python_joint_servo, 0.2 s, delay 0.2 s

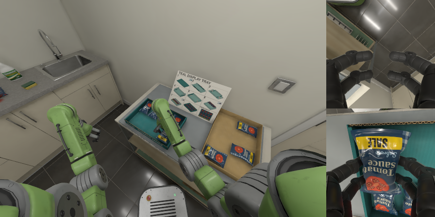R joints -23 -4 58 56 99 165 74, 464 -61 79, -11 -14 -98, 62 76 -17, 48, tips 18 -34 147, 18 31 147, -18 31 147, -18 -29 148. L joints 29 -15 71 62 105 165 -14, 435 394 134, 0 0 -100, 0 100 0, 24, tips 19 20 131, 18 -20 131, -18 -20 131, -18 19 130. Torso joints 763. Base. Camera 111 -6 756, 65 -6 -76, -9 -100 0
right.servo_j([-0.394, -0.075, 1.004, 0.986, 1.734, 2.878, 1.296])
right.gripper.move(0.048)
right.move_thumb(0.018, -0.034, 0.147)
right.move_index(0.018, 0.031, 0.147)
right.move_middle(-0.018, 0.031, 0.147)
right.move_ring(-0.018, -0.029, 0.148)
left.servo_j([0.507, -0.253, 1.242, 1.078, 1.828, 2.881, -0.249])
left.gripper.move(0.024)
left.move_thumb(0.019, 0.020, 0.131)
left.move_index(0.018, -0.020, 0.131)
left.move_middle(-0.018, -0.020, 0.131)
left.move_ring(-0.018, 0.019, 0.130)
torso.move(0.763)
base.move(0.000, 0.000, 0.000)

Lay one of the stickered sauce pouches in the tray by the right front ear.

right.servo_j([-0.402, -0.052, 0.916, 1.004, 1.882, 2.720, 1.455])
right.gripper.move(0.033)
right.move_thumb(0.018, -0.030, 0.147)
right.move_index(0.018, 0.026, 0.146)
right.move_middle(-0.018, 0.026, 0.146)
right.move_ring(-0.018, -0.024, 0.147)
left.servo_j([0.507, -0.255, 1.245, 1.076, 1.827, 2.882, -0.250])
left.move_ring(-0.018, 0.020, 0.131)
